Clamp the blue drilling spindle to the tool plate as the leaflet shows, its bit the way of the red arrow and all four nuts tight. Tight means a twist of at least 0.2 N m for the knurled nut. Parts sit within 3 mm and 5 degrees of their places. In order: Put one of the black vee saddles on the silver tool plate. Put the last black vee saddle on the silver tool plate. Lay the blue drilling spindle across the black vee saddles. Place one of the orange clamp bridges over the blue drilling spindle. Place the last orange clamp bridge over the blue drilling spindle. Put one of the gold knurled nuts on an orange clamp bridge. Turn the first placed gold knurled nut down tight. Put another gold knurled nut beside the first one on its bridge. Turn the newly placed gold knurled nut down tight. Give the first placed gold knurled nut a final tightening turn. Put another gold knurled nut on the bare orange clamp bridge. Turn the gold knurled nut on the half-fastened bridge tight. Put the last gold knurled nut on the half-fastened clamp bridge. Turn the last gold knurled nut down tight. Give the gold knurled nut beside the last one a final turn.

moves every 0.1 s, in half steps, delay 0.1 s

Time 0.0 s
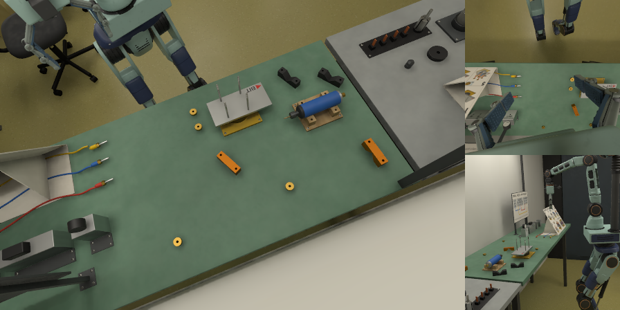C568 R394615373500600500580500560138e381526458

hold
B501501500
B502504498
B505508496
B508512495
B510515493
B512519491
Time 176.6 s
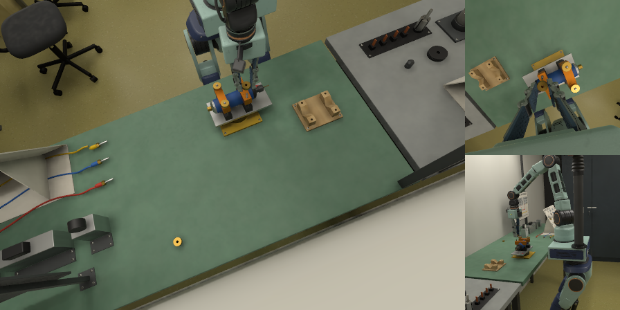C568 R494650366500600500402500481024e470530435

R500508494
R500506494
R500508494
R500508494
R501508496
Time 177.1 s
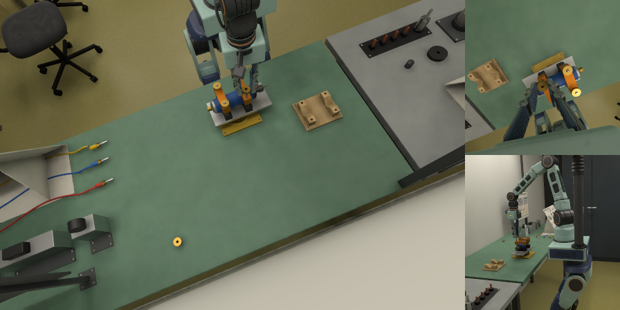C568 R493652364500600500402500482024e469531432

R500508500
R500510500
R500512500
R500512500
R500510500
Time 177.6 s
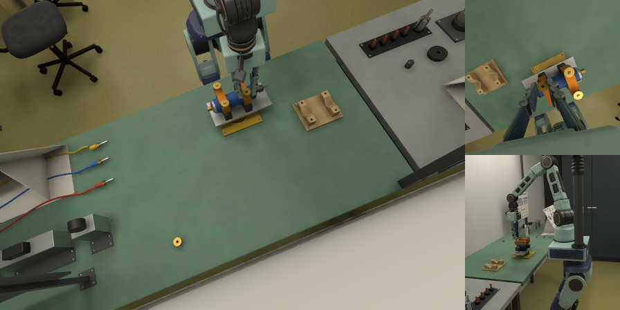C568 R494655364500600500402500481024e468532429

R500508500
R500510500
R500508500
R500504500
hold
hold
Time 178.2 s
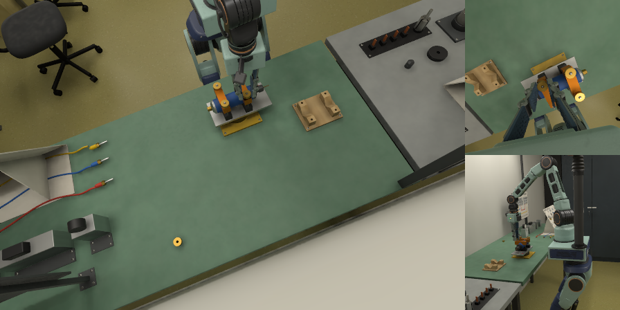C568 R494657364500600500402500482024e468532428

R500504500500546500500
R500504500498592499500
R500504500500612500500
R500504500500612500500
R500504500500614500500
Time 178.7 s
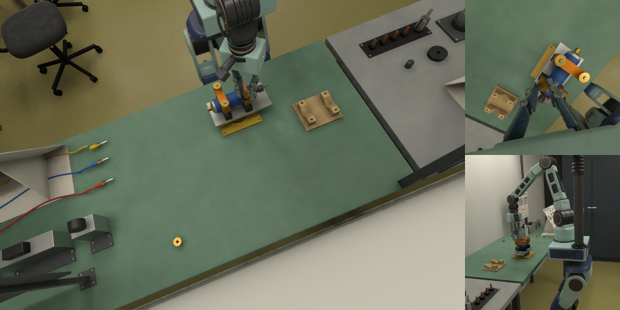C568 R494657364500600500410500544024e470532429

R500504500500612500500
R500504500500612500500
R500504500500612500500
R500504500500610500500
R500504500500612500500
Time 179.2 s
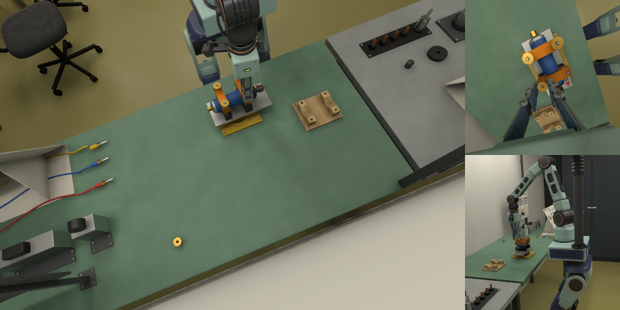C568 R494657364500600500492500600024e475531429

R500504500500612500500
R500502500500612500500
R500502500500614500500
R500502500500612500500
R500502500500614500500
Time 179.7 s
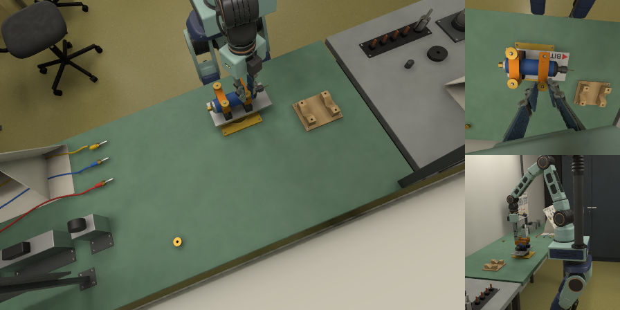C568 R494657364500600500582500557024e478531430

R500502500500612500500
R500502500500614500500
R500502500500612500500
R500502500500612500500
R500502500500610500500
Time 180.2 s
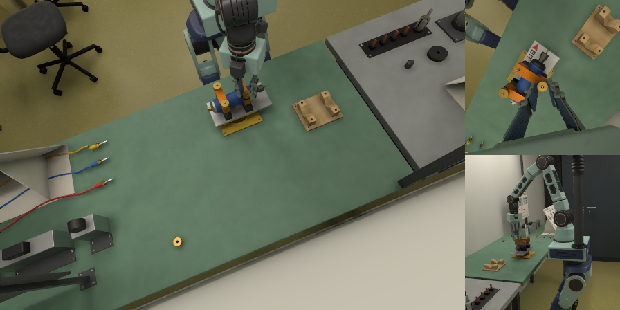C568 R494657364500600500591500458024e481531431

R500502500500610500500
R498502499500612500500
R498502499500614500500
R500502500500610500500
R500502500500612500500
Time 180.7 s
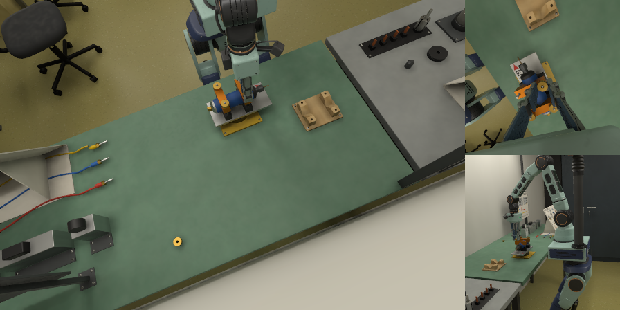C568 R494657364501600500509500400024e484531431

R498502499500612500500
R498500499500612500500
R498500499500612500500
R500500500500612500500
R500500500500604500500e504500499
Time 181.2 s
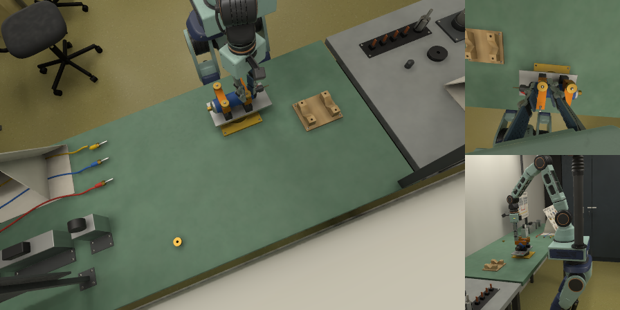C568 R494657364500600499419500441024e487531432

R500500500500566500500
hold
hold
hold
R500500500500454500510
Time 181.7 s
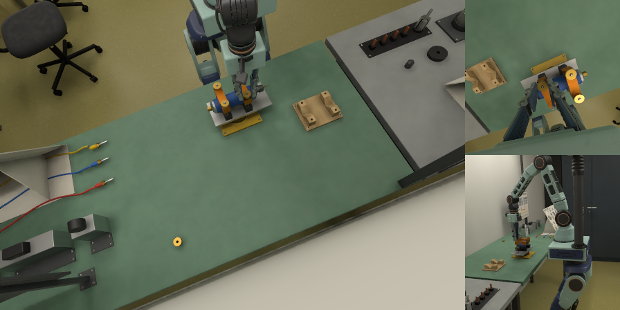C568 R494657364500600499403500477024e488531432

R500500500500408500509
R498500499500388500500
R500500500500390500500
R500500500500390500500
R500500500500390500500
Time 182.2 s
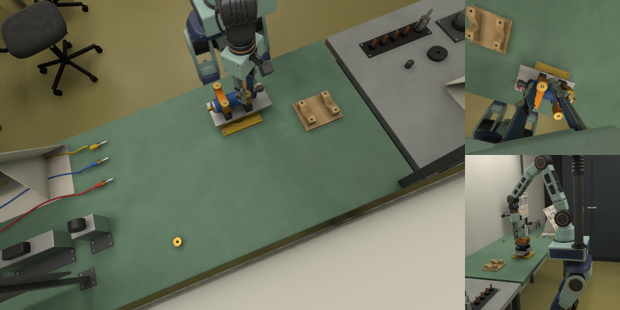C568 R494657364500600499452500412034e486531431

R500500500500388500500
R500500500500390500500
R500502500500388500500
R500502500500388500500
R500500500500388500500
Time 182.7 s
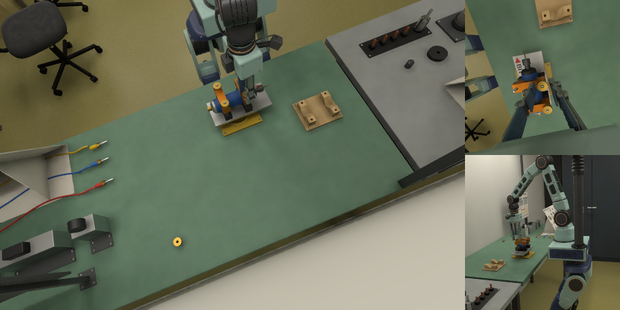C568 R493658364500600499552499415033e483531431

R500500500500390500500
R500500500500390500500
R500500500500388500500
R500500500500388500500
R500500500499388502500
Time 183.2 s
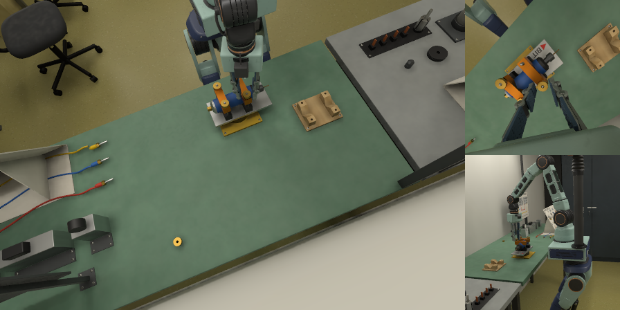C568 R493657364501600500600499502033e480531430

R500500500499388502500
R500500500500388500500
R500500500500390500500
R500500500500390500500
R500500500500388500500
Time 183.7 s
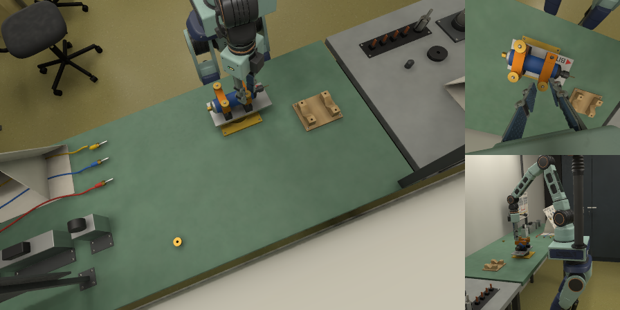C568 R494657364500600499549500587034e477531430

R500500500500390500500
R500500500500390500500
R500500500500390500500e480502495
R500500500500388500500
R498500499500390500500
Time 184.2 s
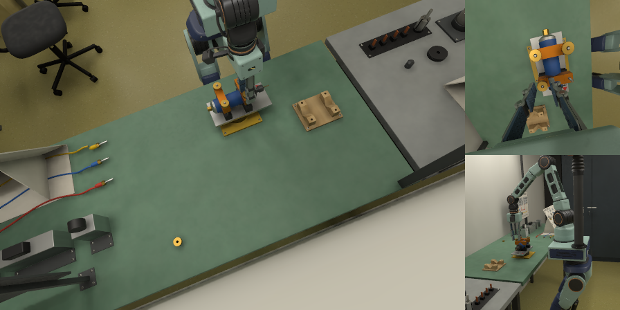C568 R494658364501600500450500586033e474531429

R500500500500390500500
R500500500500390500500
R500500500500388500500
R501500498500396500500
R501500498498436499500
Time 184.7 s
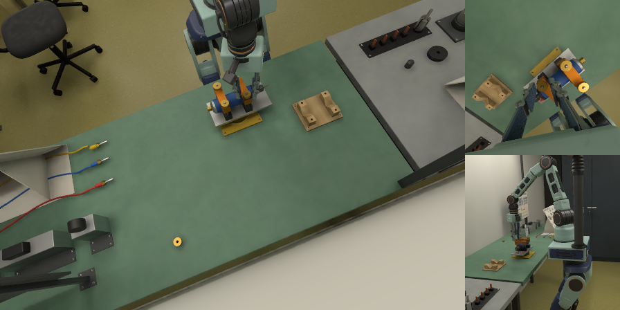C568 R493657364500600500400500500034e469532428

R500500500
R499500502500498500500
hold
R500500500500500500466
hold
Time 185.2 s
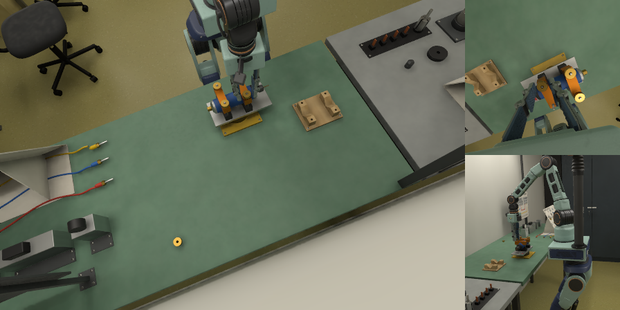C568 R493657364500600500402500481033e468532428

hold
hold
hold
hold
R500500500500508500500
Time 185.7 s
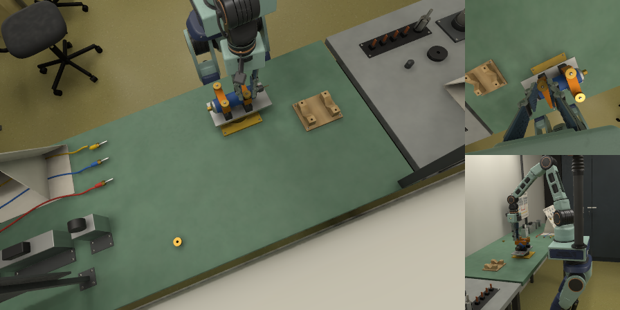C568 R494657364500600500402500481024e468532428

R500500500500546500500
R500500500500588500500
R500500500500608500500
R500500500500610500500
R500500500500612500500
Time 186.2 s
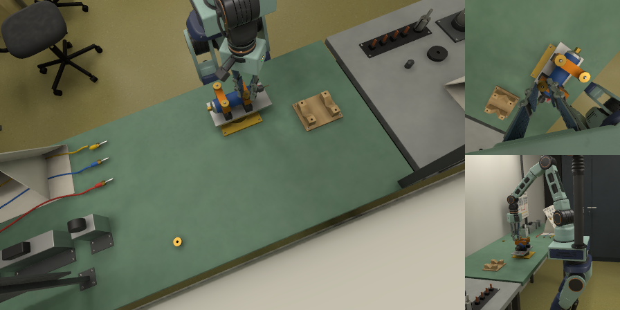C568 R494658364500600499411500545024e471532429

R500500500500610500500
R500500500500612500500
R500500500500612500500
R500500500500612500500
R500500500500612500500
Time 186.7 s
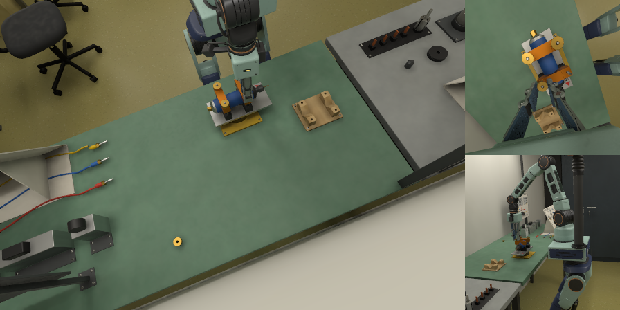C568 R494658364500600500493500600024e475531429

R500500500500610500500
R500500500500612500500
R500500500500612500500
R500500500500612500500
R500500500500610500500
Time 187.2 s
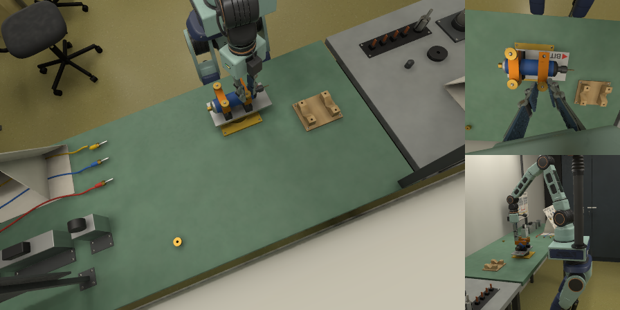C568 R494658364500600500582500557024e478531430

R500500500500612500500
R500500500500612500500
R500500500500612500500
R500500500500610500500
R500500500500610500500
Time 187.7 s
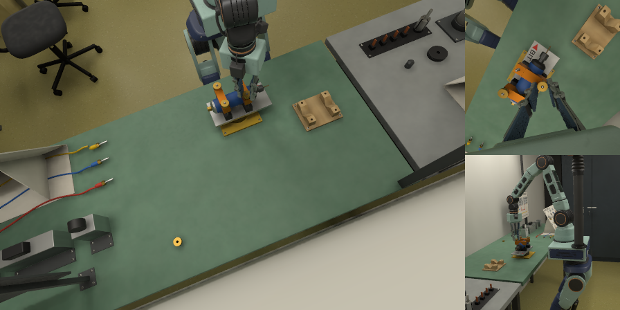C568 R494658364500600500591500458024e481531430

R500500500500612500500
R500500500500610500500
R500500500500610500500
R500500500500612500500
R500500500500612500500
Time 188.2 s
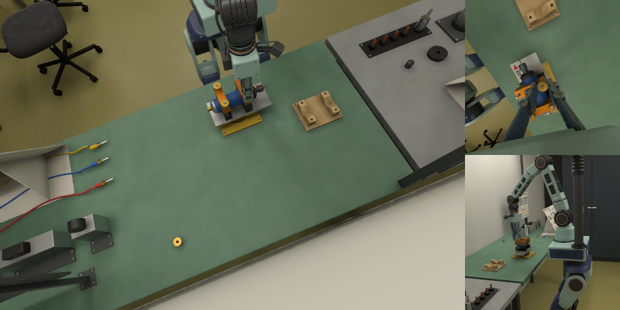C568 R494658364501600500509500400024e484531431

R500500500500610500500
R500500500500612500500e504502499
R500500500500614500500
R500500500500610500500
R500500500500602500500
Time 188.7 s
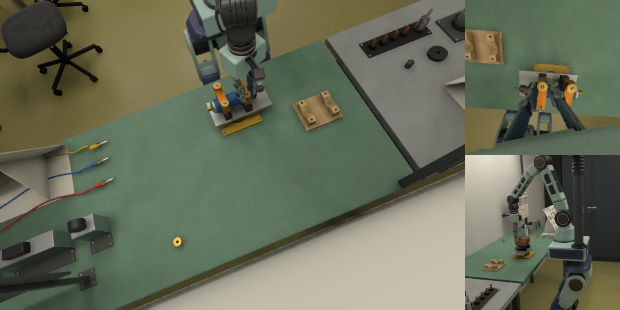C568 R494658364500600499418500442024e486531431

R500500500500564500500
R500500500500524500500
R500500500500504500500
hold
hold
R500500500500454500510
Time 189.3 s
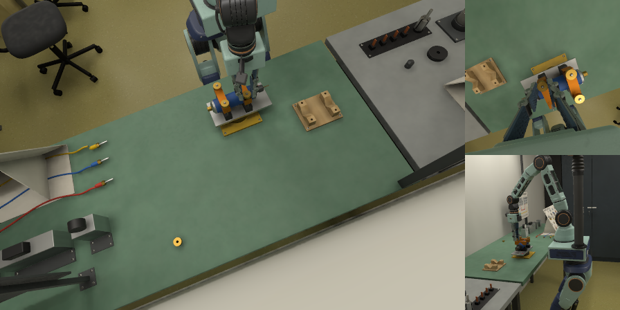C568 R494658364500600499403500478024e488531432

R500500500500408500500
R498500499500388500500
R498500499500386500500
R500500500500390500500
R500500500500388500500
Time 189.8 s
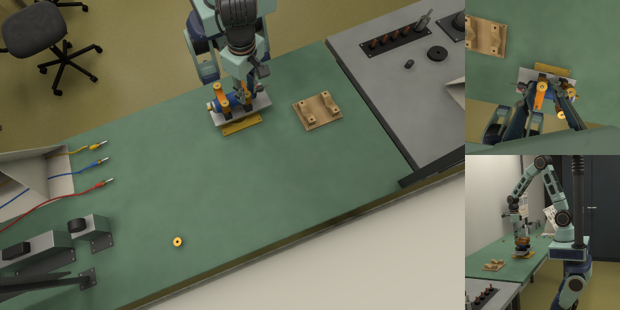C568 R493658364500600500444500417034e486531431

R500500500500388500500
R501500498500388500500
R500500500500388500500
R500500500500390500500
R500500500500388500500
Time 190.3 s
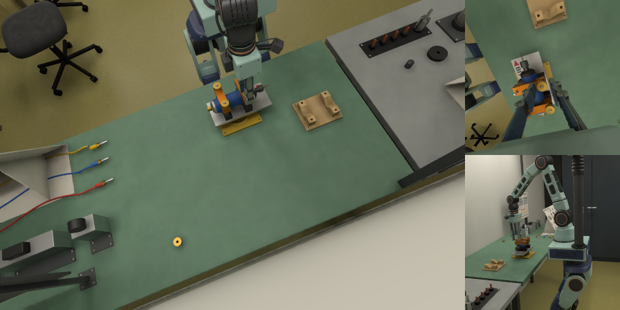C568 R494658364500600500543500410034e483531431

R500500500500388500500
R500500500500388500500
R500500500500390500500
R500500500500390500500
R500500500500390500500
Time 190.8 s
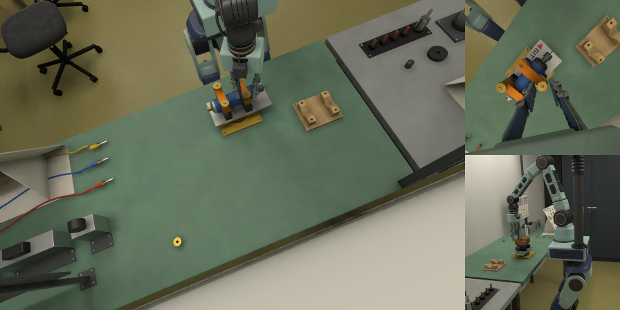C568 R494658364500600500600500492034e480531430

R500500500500388500500
R500500500500388500500
R500500500500388500500
R500500500500390500500
R500500500500390500500
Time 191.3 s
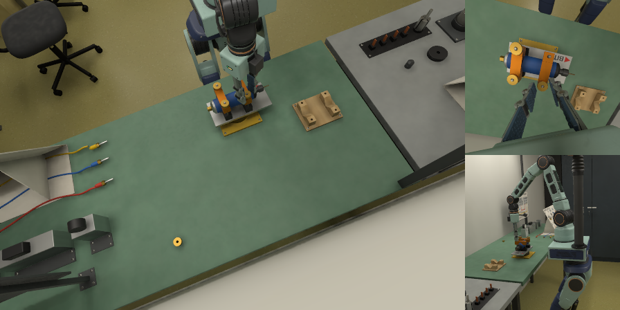C568 R494658364500600500557500582034e478531430

R500500500500390500500e480502495
R500500500500388500500
R498500499500388500500
R500500500500390500500
R500500500500390500500
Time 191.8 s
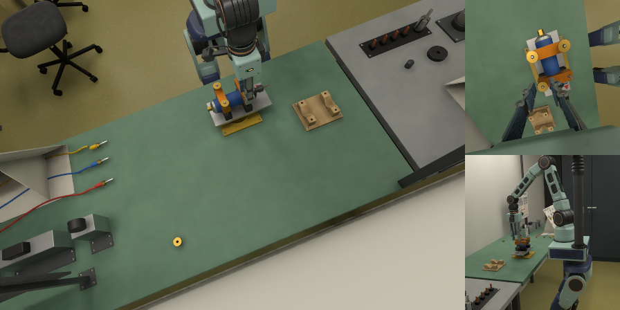C568 R493658364500600500458500591034e473532429

R500502500500390500500
R500502500500390500500
R500500500500388500500
R500498500500398500500
R500500500500436500500
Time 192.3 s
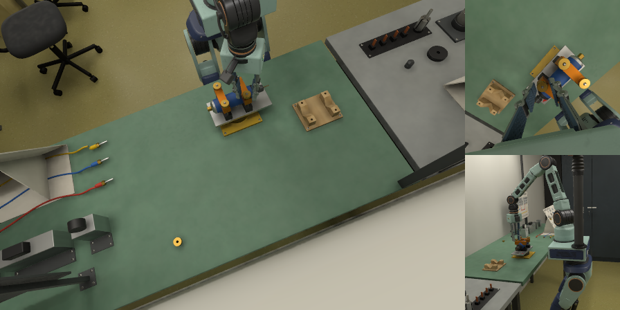C568 R493658364500600500401500510034e469532428

hold
hold
R500500500501500498500
hold
hold
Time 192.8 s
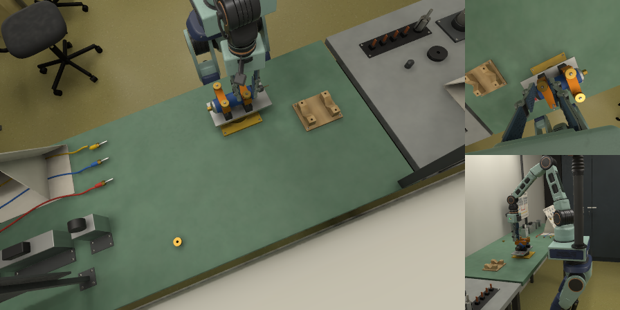C568 R493658364500600500402500482034e468533427

R502500501500500500466
hold
hold
hold
hold
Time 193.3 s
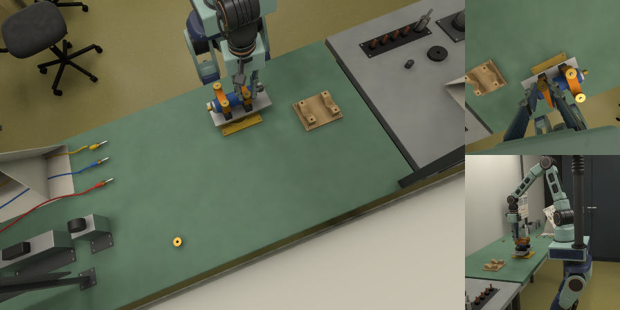C568 R494658364500600500402500481024e468533427

hold
R500500500500508500500
R500500500500546500500
R500500500500588500500
R500500500500608500500
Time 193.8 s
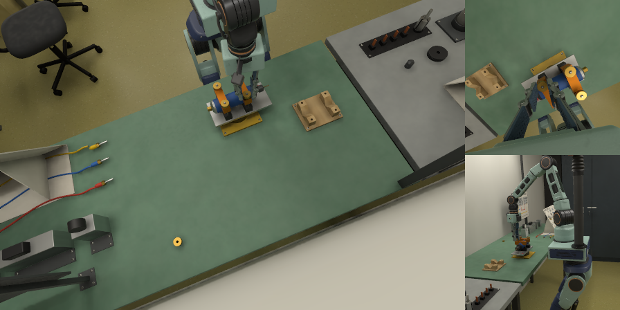C568 R494658364501600500400501496024e469532428

R500500500499612502500
R500500500499610502500
R500500500500612500500
R500500500500610500500
R500500500500610500500
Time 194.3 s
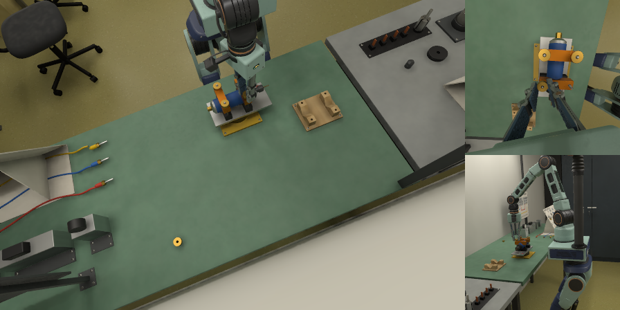C568 R493658364500600500444501583024e473532429

R500500500500612500500
R500500500500612500500
R500500500500612500500
R501500498500610500500
R501500498500612500500
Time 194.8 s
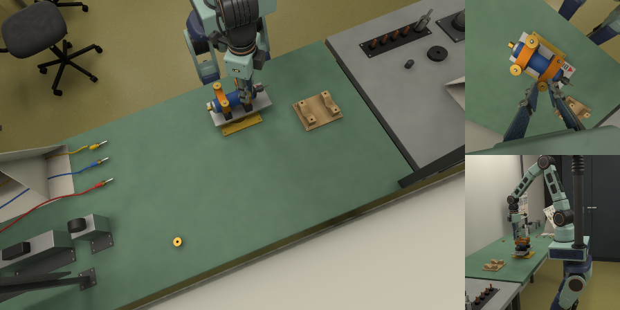C568 R493658364500600500544500590024e477531430

R501500498500610500500
R501500498500612500500
R501500498500610500500
R501500498500610500500
R499500497500610500500
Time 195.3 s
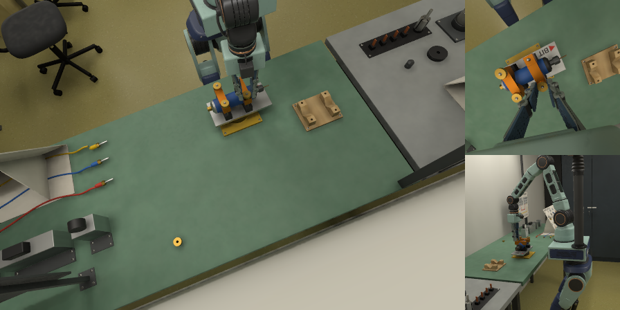C568 R494658364500600500600500508024e480531430

R499500497500612500500
R499500497500612500500
R499500497500614500500
R499500497500612500500
R498500499500612500500
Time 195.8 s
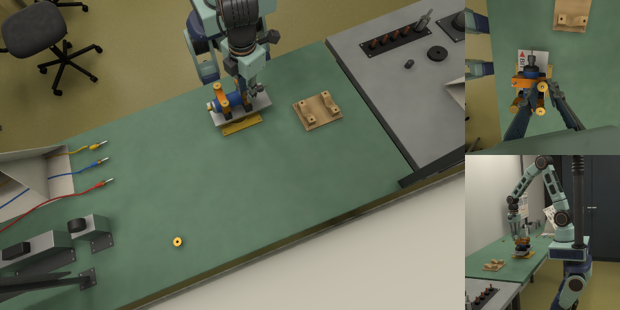C568 R494658364500600500557500418024e483531430

R498500499500610500500
R498500499500610500500
R498500499500612500500e504500501
R498500499500610500500
R498500499500610500500
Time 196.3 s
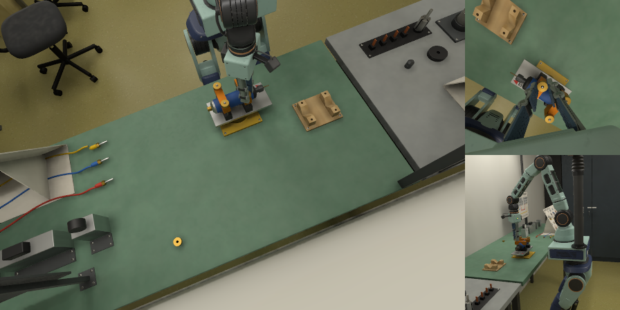C568 R494658364500600500458500409024e486531431

R500500500500612500500
R500500500500604500500
R500500500500566500500
hold
hold
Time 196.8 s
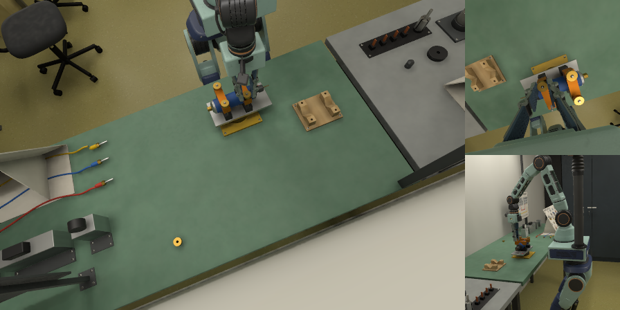C568 R494658364501600500403500476024e488532431

R500500500500500500500
hold
R500500500500492500510
R500500500500454500500
R500500500500412500500
R500498500500392500500
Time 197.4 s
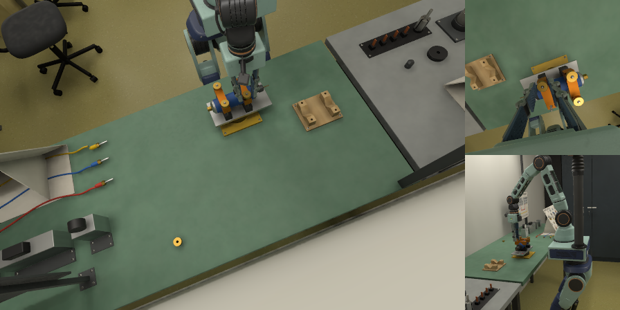C568 R494658364500600500407500464034e488532431

R500498500500390500500
R500500500500390500500
R500500500500388500500
R500500500500388500500
R500500500500390500500
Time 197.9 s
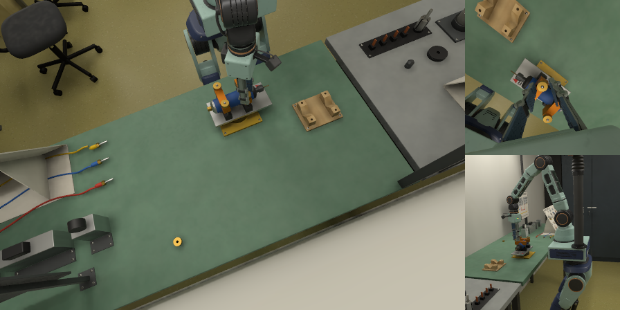C568 R494658364500600500483500401034e485531431

R500500500500388500500
R500500500500390500500
R500500500500388500500
R500500500500390500500
R500500500500390500500
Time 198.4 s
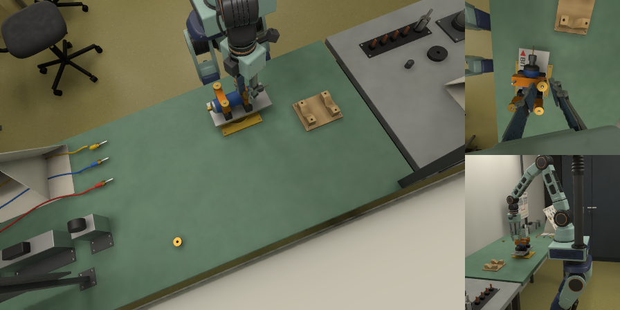C568 R494658364500600500576500435034e482531431

R500500500500390500500
R500502500500390500500
R500502500500390500500
R500500500500388500500
R500500500500390500500
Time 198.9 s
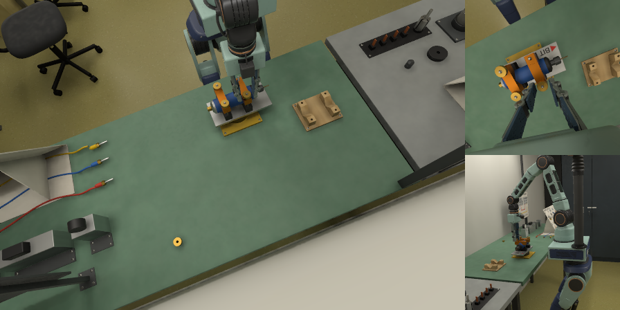C568 R494658364500600499595500533034e479531430

R500500500500388500500
R500500500500390500500
R500500500500388500500e480502495
R500500500499388502500
R500500500500390500500
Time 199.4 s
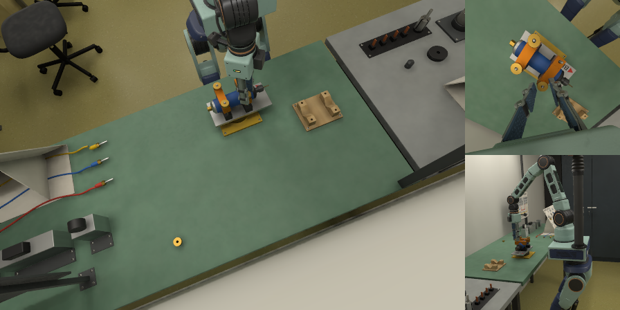C568 R494658364501600500519500598034e476531429

R502500501500390500500
R500500500500390500500
R500500500500390500500
R500500500500388500500
R500500500500388500500
